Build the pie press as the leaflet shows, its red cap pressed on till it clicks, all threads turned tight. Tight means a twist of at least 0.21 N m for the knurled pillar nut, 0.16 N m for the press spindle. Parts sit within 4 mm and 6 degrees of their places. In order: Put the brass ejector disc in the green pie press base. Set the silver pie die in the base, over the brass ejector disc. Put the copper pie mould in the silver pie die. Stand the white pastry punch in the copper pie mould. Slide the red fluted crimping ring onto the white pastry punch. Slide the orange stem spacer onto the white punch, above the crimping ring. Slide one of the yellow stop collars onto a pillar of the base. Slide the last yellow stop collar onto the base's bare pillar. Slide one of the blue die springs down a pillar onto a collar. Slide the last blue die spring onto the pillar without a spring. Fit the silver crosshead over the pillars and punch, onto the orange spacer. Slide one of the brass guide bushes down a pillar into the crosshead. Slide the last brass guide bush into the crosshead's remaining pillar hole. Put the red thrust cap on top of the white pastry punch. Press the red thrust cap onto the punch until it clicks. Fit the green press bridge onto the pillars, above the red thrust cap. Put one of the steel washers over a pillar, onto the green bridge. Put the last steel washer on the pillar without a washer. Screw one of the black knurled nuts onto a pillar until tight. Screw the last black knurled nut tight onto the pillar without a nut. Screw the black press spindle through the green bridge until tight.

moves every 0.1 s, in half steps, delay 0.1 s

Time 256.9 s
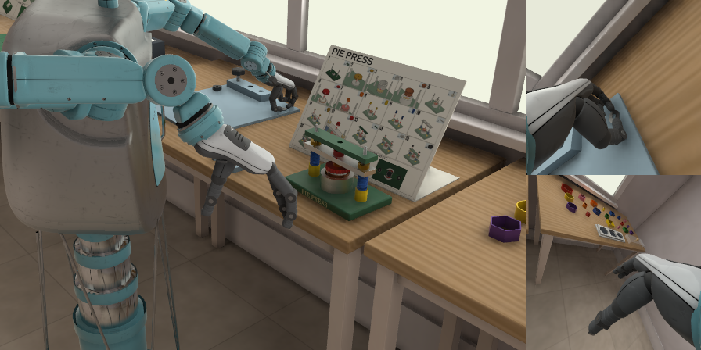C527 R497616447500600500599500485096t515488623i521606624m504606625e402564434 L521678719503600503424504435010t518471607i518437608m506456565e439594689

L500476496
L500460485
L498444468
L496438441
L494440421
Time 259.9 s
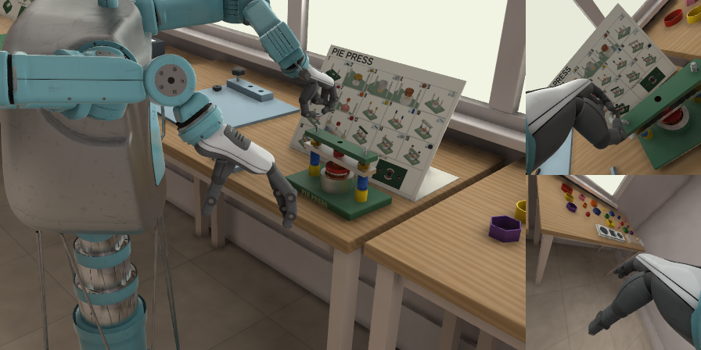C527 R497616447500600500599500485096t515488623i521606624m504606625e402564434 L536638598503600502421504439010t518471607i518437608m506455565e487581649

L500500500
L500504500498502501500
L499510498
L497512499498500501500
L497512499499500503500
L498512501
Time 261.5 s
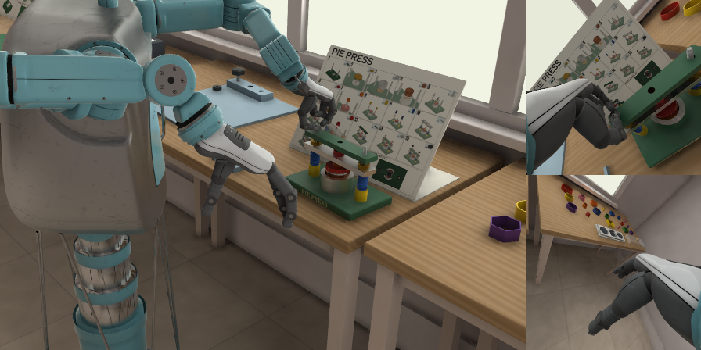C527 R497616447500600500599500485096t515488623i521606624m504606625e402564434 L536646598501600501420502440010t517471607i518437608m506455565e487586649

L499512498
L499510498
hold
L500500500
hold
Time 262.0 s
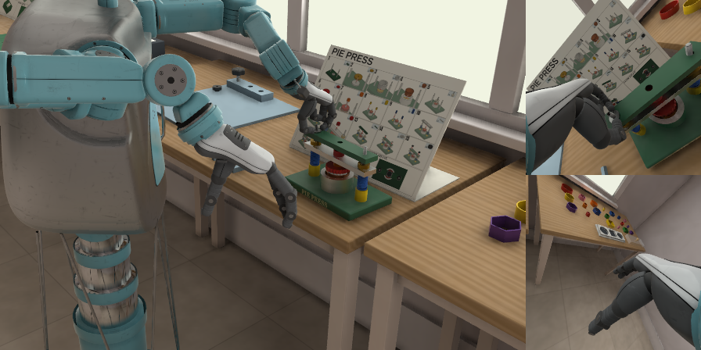C527 R497616447500600500599500485096t515488623i521606624m504606625e402564434 L536648598501600501420502440010t517471607i518437608m506455565e487587649

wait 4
Li501504498
Lt500499499i500502499
Lt500501500i500499500
Lt500502500
Lt500503500i500498500
Lt499505500i499494500m500501503
Lt499505500i499492500m500501505
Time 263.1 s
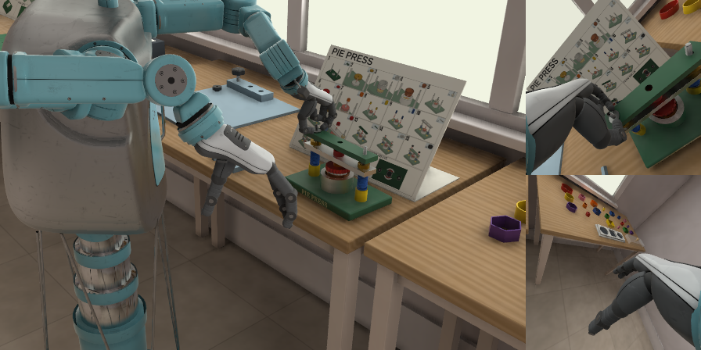C527 R497616447500600500599500485096t515488623i521606624m504606625e402564434 L536648598501600501420502440012t517473607i518436608m506455565e487587649

Lm500501507
Lm500500506
Lm500500504
Li500500499m500500503
hold
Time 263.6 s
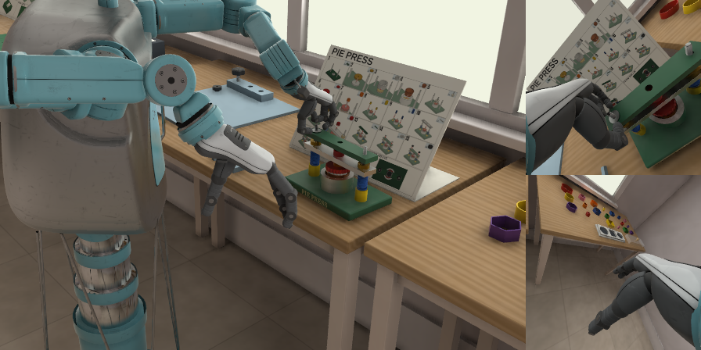C527 R497616447500600500599500485096t515488623i521606624m504606625e402564434 L536648598501600501420502440020t516478607i517428608m506456573e487587649

L500498500
L500496500
L500494500
L501478502
L499460507
L495452526500498500500
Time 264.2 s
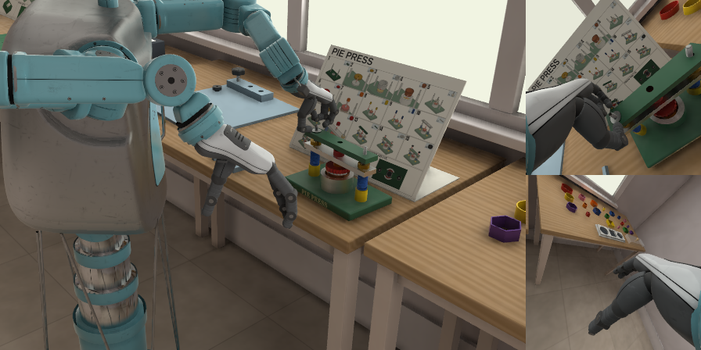C527 R497616447500600500599500485096t515488623i521606624m504606625e402564434 L536645598501600501420502440020t516478607i517428607m506457574e487586649

L490456549500496500500
L481470577500492500500
L473486599500490500500e445488578
L468502608500490500500e437494579
L466512609500488500500e430500578
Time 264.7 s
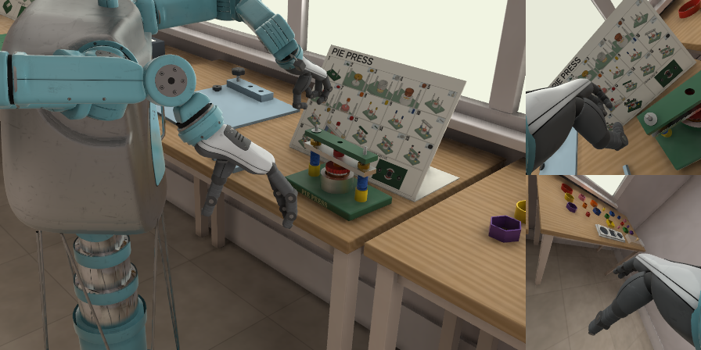C527 R497616447500600500599500485096t515488623i521606624m504606625e402564434 L533636613502600501423502436020t516478607i517428607m506457574e479581662

L464518607500488500500
L459518607500488500500
L454522605501486502500
L453520603501486502500
L450520600500486500500
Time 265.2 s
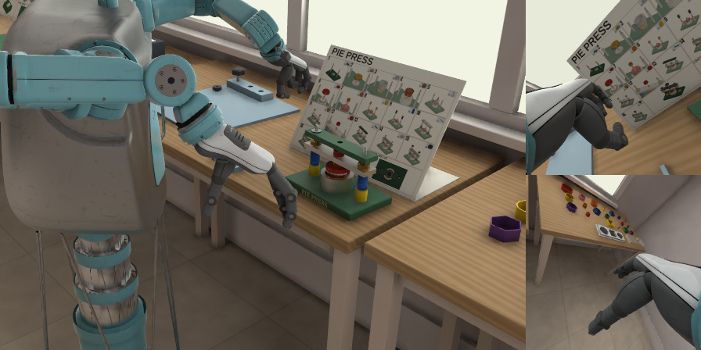C527 R497616447500600500599500485096t515488623i521606624m504606625e402564434 L522640642502600501431502428020t516478607i517428607m506457574e459584681

L445520600502486499500
L440522598502486499500
L438522596500486500500
L436520593500486500500
L433520590501486502500
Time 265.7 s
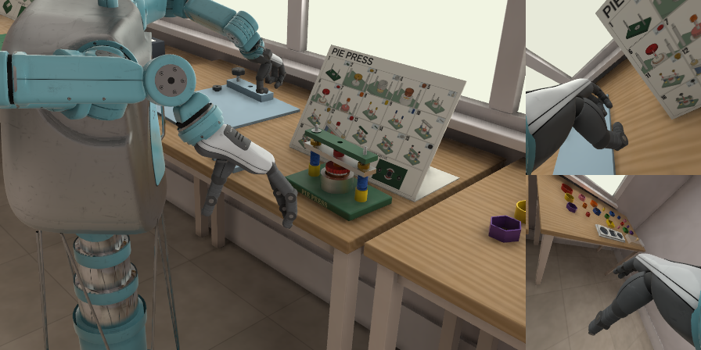C527 R497616447500600500599500485096t515488623i521606624m504606625e402564434 L508646668502600501440502420020t516478607i517428607m506457574e434587691

L428520588501486502500
L424520585502486499500
L421520582502486499500
Re500500500 L417520579500486500500e405506484
L416520575500486500500
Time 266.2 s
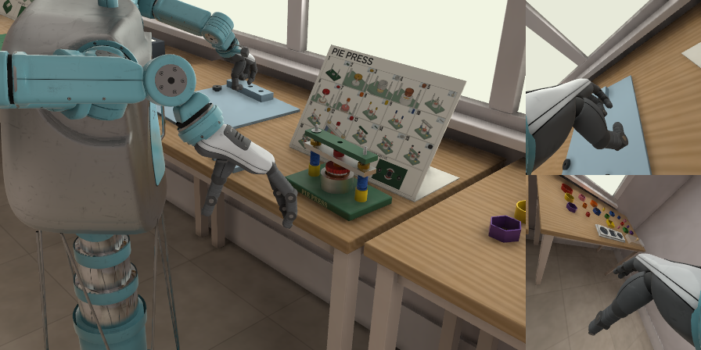C527 R497616447500600500599500485096t515488623i521606624m504606625e402564434 L487652693501600502452503412020t516478607i517428607m506457574e402588691

L414520571502486499500
L410522571502486499500
L409520567500486500500
L404520562500486500500e429500462
L403520559500486500500e432498461
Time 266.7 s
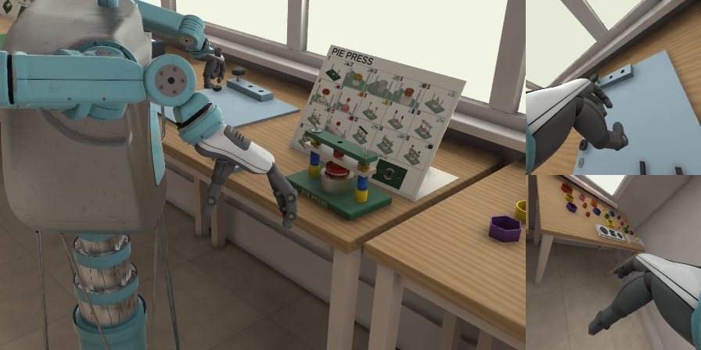C527 R497616447500600500599500485096t515488623i521606624m504606625e402564434 L463657712501600503463503407020t516478607i517428607m506457574e381588682

L402520557500488500500e439494460
L401520553500488500500e447494461
L399526549502488499500
L400530547503488501500
L408538539501490502500
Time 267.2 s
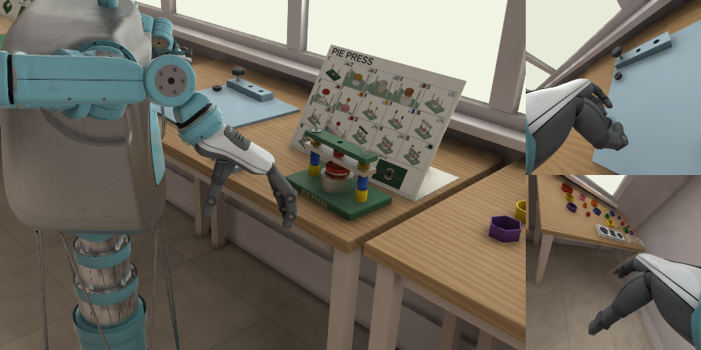C527 R497616447500600500599500485096t515488623i521606624m504606625e402564434 L440662725502600503473503404020t516478607i517428607m506457574e369587674

L420544532500492500500
L444544523
L470538512500498500500
L491524504500498500500
hold
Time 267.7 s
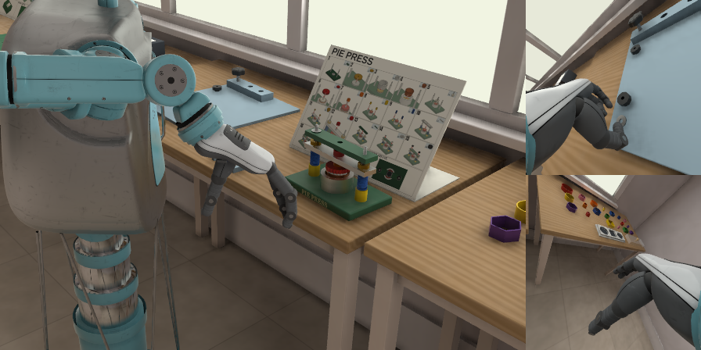C527 R497616447500600500599500485096t515488623i521606624m504606625e402564434 L422674733501600503479503402020t516478607i517428607m506457574e366588671

hold
L500500500
hold
L501504502
L501508502
L501512502503500501500
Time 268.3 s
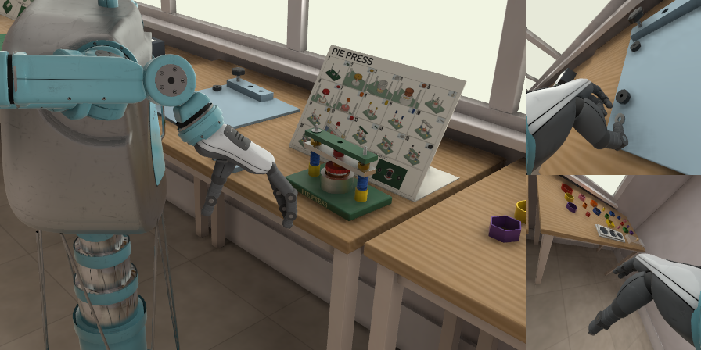C527 R497616447500600500599500485096t515488623i521606624m504606625e402564434 L422675733501600503479503402020t516478607i517428607m506457574e366589671

L501512502
L501512502
L500512500e499512498
L500512500e499512498
L500510500e503512501
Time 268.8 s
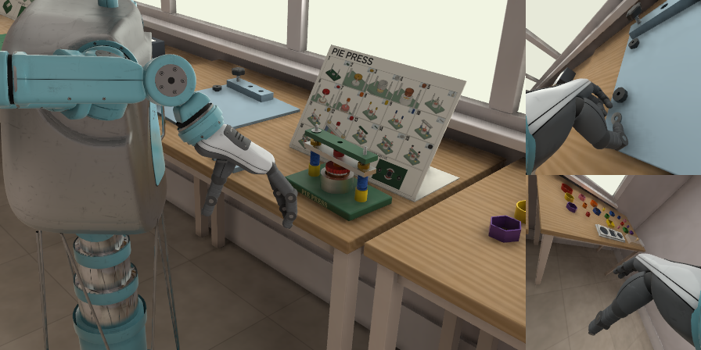C527 R497616447500600500599500485096t515488623i521606624m504606625e402564434 L422678734501600504479504402020t516478607i517428607m506457574e366592671

L501512502
L498510501
L500500500t501500500
hold
hold
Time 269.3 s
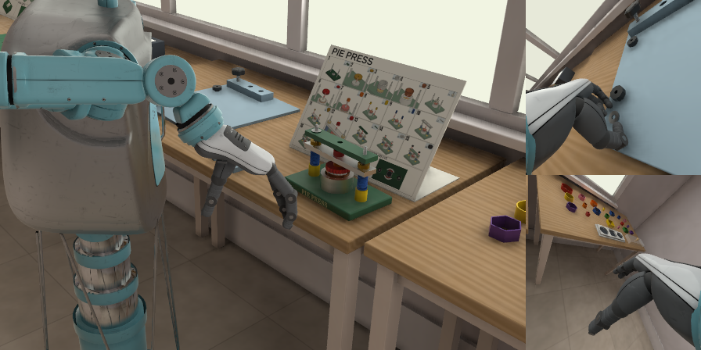C527 R497616447500600500599500485096t515488623i521606624m504606625e402564434 L422679734500600504479504402020t516478606i517428607m506457574e366593671

hold
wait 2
L498500501t500497500i500503500
Lt500495500i500505500
hold
Li500505500
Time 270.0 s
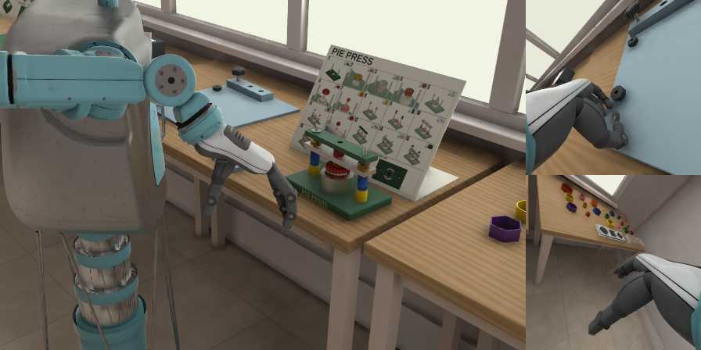C527 R497616447500600500599500485096t515488623i521606624m504606625e402564434 L422679734501600504479504402017t517476606i517431607m506457574e366593671

Li500505500
Lt501498500i501505500
Lt501498500i501505500
Lt501497500i501505500
Lt500501500i499500500
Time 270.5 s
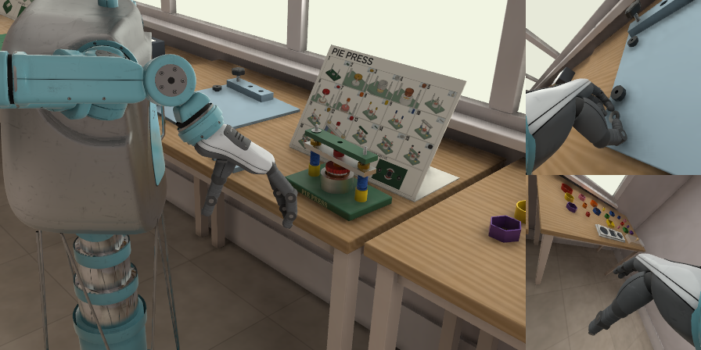C527 R497616447500600500599500485096t515488623i521606624m504606625e402564434 L422679734501600504479504402010t518472607i518438608m506457574e366593671

Lt500499499i500502499m500500499
L500502500t500497498i501503498m500500497
Lt500496498i501504498
L500502500m500500497
L500504500m500500497
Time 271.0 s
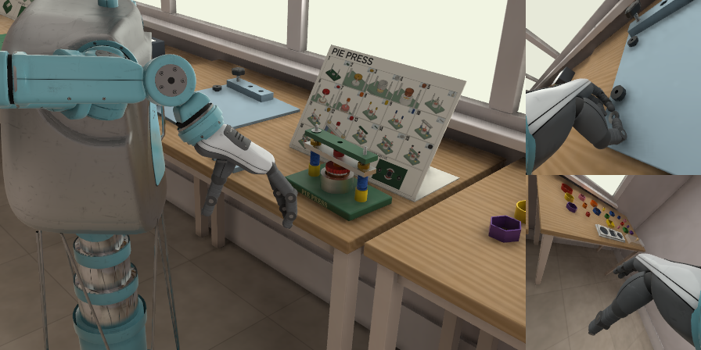C527 R497616447500600500599500485096t515488623i521606624m504606625e402564434 L422679734501600504479504402008t518470606i518437608m506457571e366593671

Lm500500497
Lt500498499m500500497
L501502502
Lm500500497
hold
L500502500
Lm500499498
L500498500
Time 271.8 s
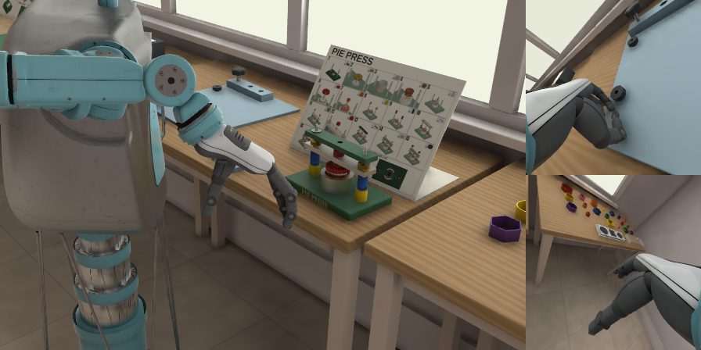C527 R497616447500600500599500485096t515488623i521606624m504606625e402564434 L422679734501600504479504402008t518470606i518437608m506456565e366593671

L500492500
L500484500
L502478499
L511472495
L530462484500504500500
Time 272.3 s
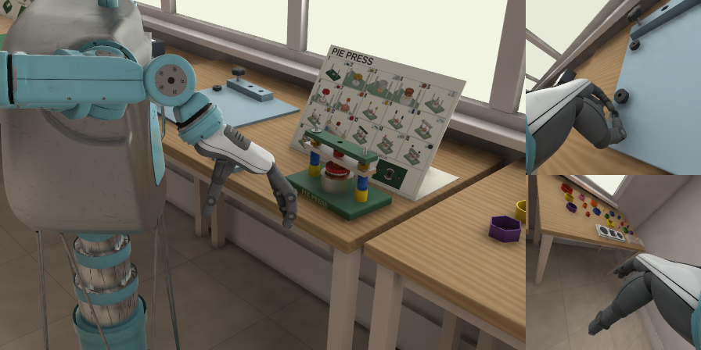C527 R497616447500600500599500485096t515488623i521606624m504606625e402564434 L422675734501600504479504402009t518470607i518437608m506455564e366591671

L553452472500506500500
L577454460500510500500
L593464452498512501500
L599472447498512501500
L600476442500512500500e542508535
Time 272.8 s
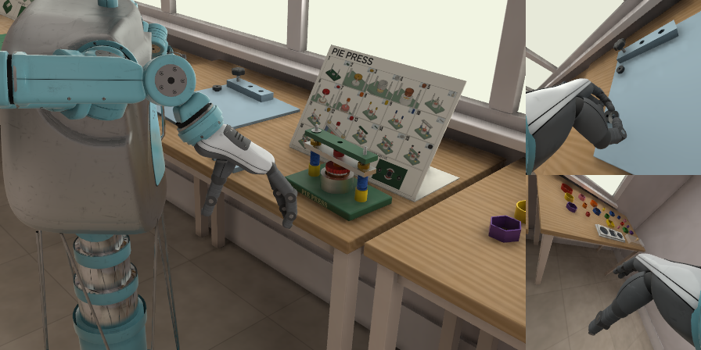C527 R497616447500600500599500485096t515488623i521606624m504606625e402564434 L440665724501600504472504404009t518470607i518437608m506455564e369588674

L599478441500514500500e547514535
L596480439499514498500
L596480438499514498500
L594480434500514500500
L591480431500514500500
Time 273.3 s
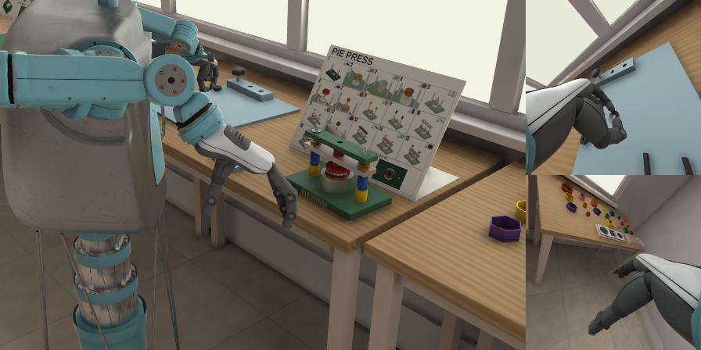C527 R497616447500600500599500485096t515488623i521606624m504606625e402564434 L468659706502600504459504409009t518470607i518437608m506455564e387589685

L591480431500516500500
L590480429498516501500
L587480426498516501500
L585480422499516498500
L583478421499516498500
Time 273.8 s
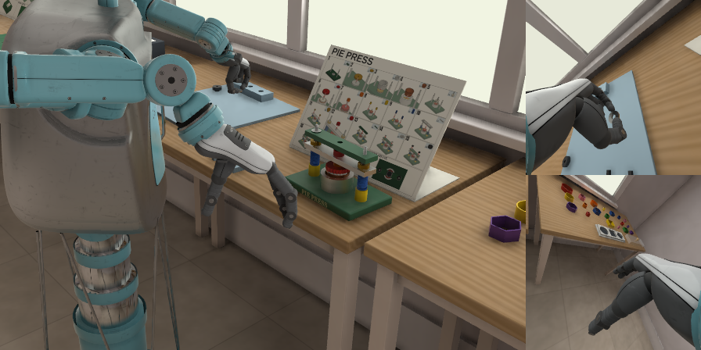C527 R497616447500600500599500485096t515488623i521606624m504606625e402564434 L491653686502600503447504416009t518470607i518437608m506455564e411588692

L580480420500516500500
L579480418500516500500
L578480415500516500500e609486486
L575480414500516500500e608482478
L572480412500516500500e603482471
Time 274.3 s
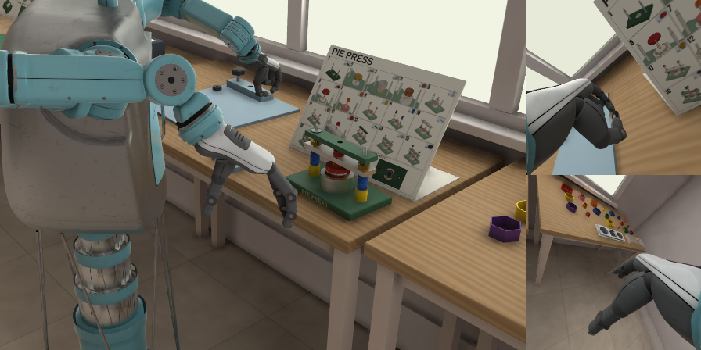C527 R497616447500600500599500485096t515488623i521606624m504606625e402564434 L510648666503600503436504423009t518470607i518437608m506455564e433587691

L569480409500516500500e598484465
L566478408499516498500e591486459
L564480407499516498500e585486455
L563480405499516498500
L562480404500516500500
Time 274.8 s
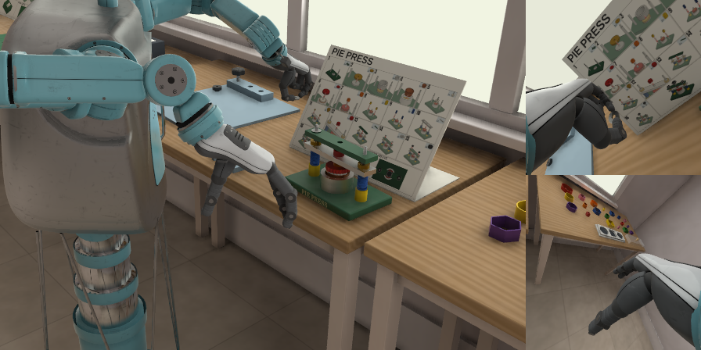C527 R497616447500600500599500485096t515488623i521606624m504606625e402564434 L529643639503600503425504434009t518470607i518437608m506455564e463582678

L560480402498516501500
L555480400498516501500e569486431
L552480399499516498500
L551478397501514497500
L549480396500514500500
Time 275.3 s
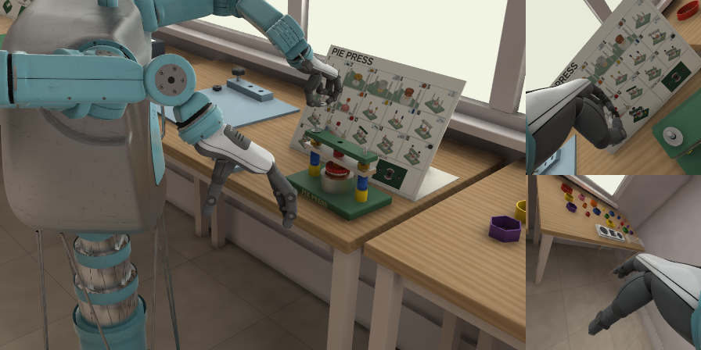C527 R497616447500600500599500485096t515488623i521606624m504606625e402564434 L544637613503600502416504445009t518470607i518437608m506455564e481579659

L547480397500514500500e548490416
L542480397499514498500e541488414
L541478393499514498500e537494410
L540482391499514498500e531498406
L537492394499512498500e526504403
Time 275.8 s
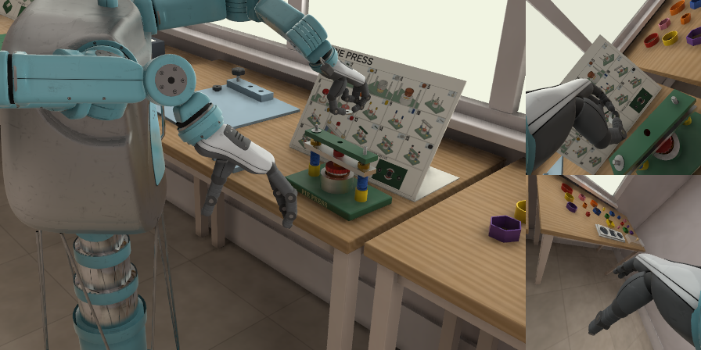C527 R497616447500600500599500485096t515488623i521606624m504606625e402564434 L555632585503600502410504456009t518470607i518437608m506455564e492578635

L532502403499510498500e518506406
L525514417499510498500e513518419
L517524446e507530448
L508530473e504536473
L503520490e501524491
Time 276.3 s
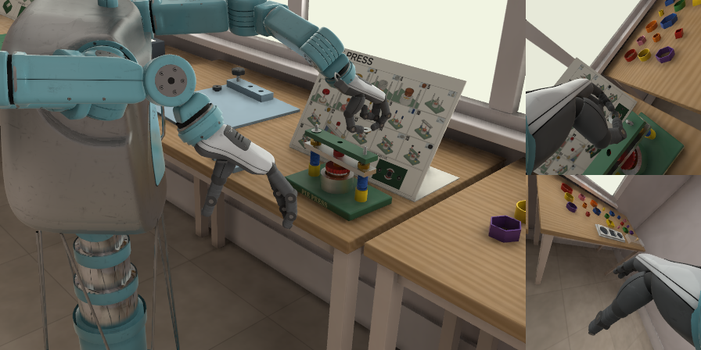C527 R497616447500600500599500485096t515488623i521606624m504606625e402564434 L560636566504600502408504462009t518470607i518437608m506455564e494583618

hold
L500502500500502500500
hold
L501500502
L500500500
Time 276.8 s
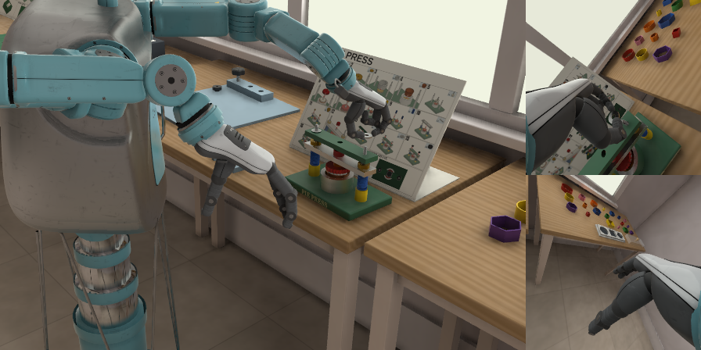C527 R497616447500600500599500485096t515488623i521606624m504606625e402563434 L560637566504600501407504463009t518470607i518437608m506455564e494584617

L500504500498498501500
L500510500
L500512500499500503500e499516503
L500512500499500503500e499518503
L500512500t498498498e500516500
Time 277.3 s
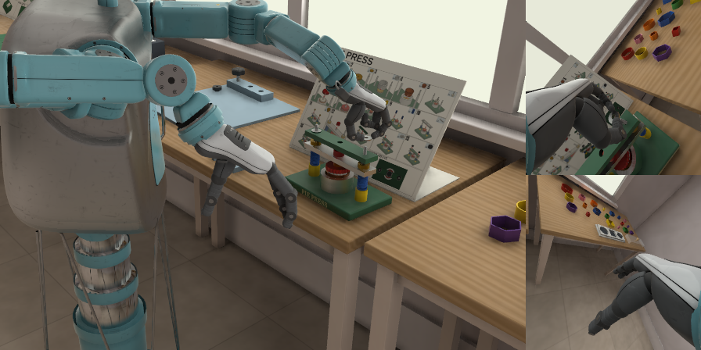C527 R497616447500600500599500485096t515488623i521606624m504606625e402564434 L560640566502600500407502462009t518470607i518437608m506455564e494587617

L500512500e500514500
L499512498
L500512500
L500510500
L500512500
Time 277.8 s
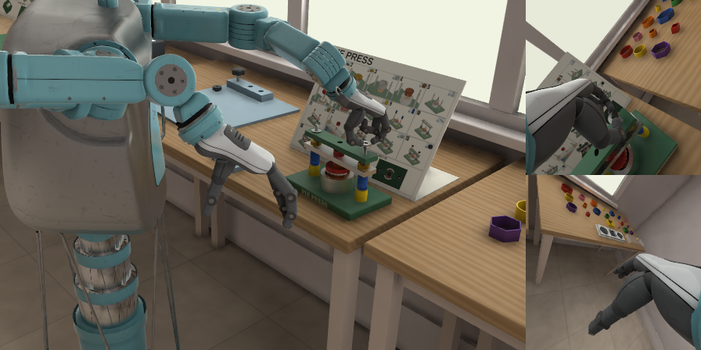C527 R497616447500600500599500485096t515488623i521606624m504606625e402564434 L560642566502600500408502462009t517470607i518437608m506455564e494589617

L500512500
L500512500
L500512500
L500512500
L500512500
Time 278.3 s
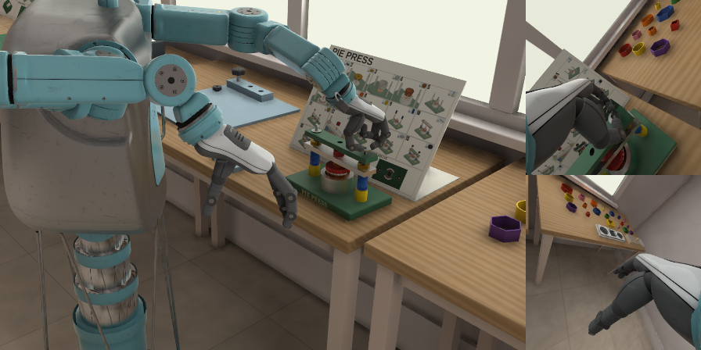C527 R497616447500600500599500485096t515488623i521606624m504606625e402564434 L560645566502600500408502462009t517470607i518437608m506455564e494591617

L500512500
L500512500
L500508500
hold
hold
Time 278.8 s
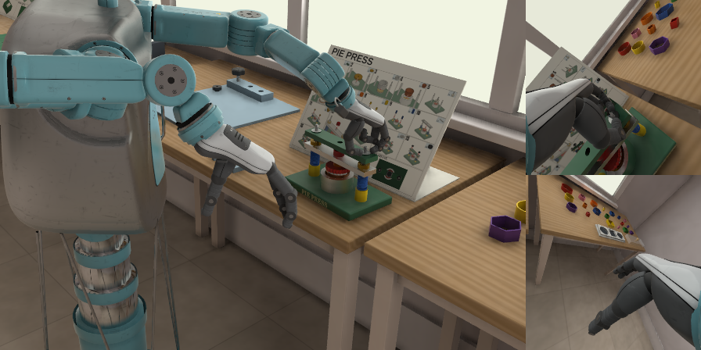C527 R497616447500600500599500485096t515488623i521606624m504606625e402564434 L560648566503600500408502462009t517470606i518437608m506455564e494593617

Lt500499499i500503499
Lt500499500i500501500
Lt500501500i500499500
Lt500502500i500498500
Lt500503501i500497500
Lt500504501i500496500
Lt499508501i499492500m500501503
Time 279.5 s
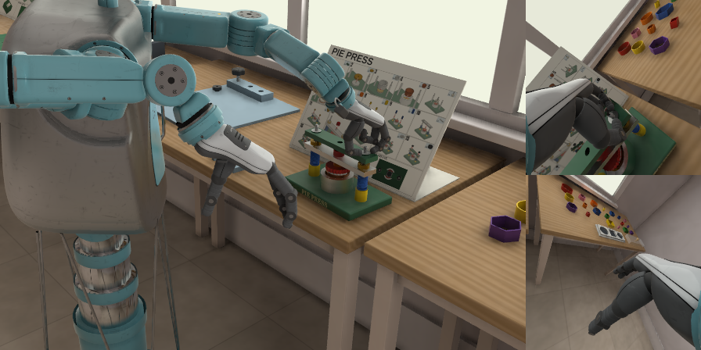C527 R497616447500600500599500485096t515488623i521606624m504606625e402564434 L560648566503600500408502462012t517472607i518435608m506455564e494593617

Lt500509501m500501506
Li499496500m500500506
Lt500505500m500500506
Lm500500505
hold
